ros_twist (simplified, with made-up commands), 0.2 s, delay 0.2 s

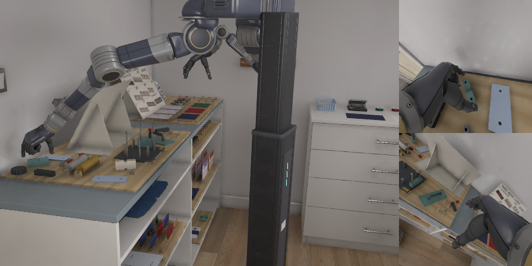R 387 -300 299, 0 0 -100, 94 34 0, 96, tips 15 -12 123, 21 106 124, 4 106 125, -13 107 122, -28 104 102. L 683 400 64, 31 -24 -92, -60 -80 0, 59, tips 15 4 124, 15 -97 125, 6 -44 74, -10 -40 66, -21 -39 60. Base. Camera -606 1368 569, 49 -83 -27, -86 -51 1

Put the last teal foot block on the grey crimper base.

right_twist: {linear: {x: 0.000, y: 0.000, z: 0.000}, angular: {x: 0.00, y: 0.00, z: 0.00}}
right_gripper: {position: 0.096}
right_thumb: {thumb_x: 0.000, thumb_y: 0.000, thumb_z: 0.000}
right_index: {index_x: 0.000, index_y: 0.000, index_z: 0.000}
right_middle: {middle_x: 0.000, middle_y: 0.000, middle_z: 0.000}
right_ring: {ring_x: 0.000, ring_y: 0.000, ring_z: 0.000}
right_little: {little_x: 0.000, little_y: 0.000, little_z: 0.000}
left_twist: {linear: {x: 0.002, y: -0.003, z: -0.030}, angular: {x: -0.01, y: 0.01, z: 0.04}}
left_gripper: {position: 0.050}
left_thumb: {thumb_x: 0.000, thumb_y: -0.010, thumb_z: 0.000}
left_index: {index_x: -0.004, index_y: 0.010, index_z: 0.000}
left_middle: {middle_x: 0.000, middle_y: 0.000, middle_z: 0.000}
left_ring: {ring_x: 0.000, ring_y: 0.000, ring_z: 0.000}
left_little: {little_x: 0.000, little_y: 0.000, little_z: 0.000}
cmd_vel: {linear: {x: 0.000, y: 0.000}, angular: {z: 0.00}}
